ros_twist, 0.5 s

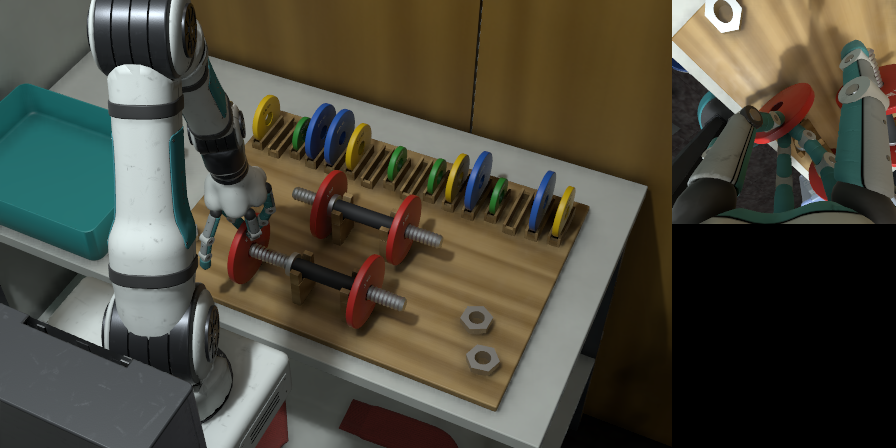R 458 145 138, 16 0 -99, 0 -100 0, 7, tips 0 -12 145, 94 -30 144, 6 9 146, -6 9 146, -89 -29 145. Base. Camera -482 -537 1354, 60 33 -73, 45 -89 -3

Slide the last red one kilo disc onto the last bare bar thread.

twist: {linear: {x: 0.000, y: -0.075, z: -0.001}, angular: {x: 0.00, y: 0.00, z: 0.00}}
gripper: {position: 0.010}
thumb: {thumb_x: 0.000, thumb_y: 0.000, thumb_z: 0.000}
index: {index_x: 0.000, index_y: 0.000, index_z: 0.000}
middle: {middle_x: 0.000, middle_y: 0.000, middle_z: 0.000}
ring: {ring_x: 0.000, ring_y: 0.000, ring_z: 0.000}
little: {little_x: 0.000, little_y: 0.000, little_z: 0.000}
cmd_vel: {linear: {x: 0.000, y: 0.000}, angular: {z: 0.000}}
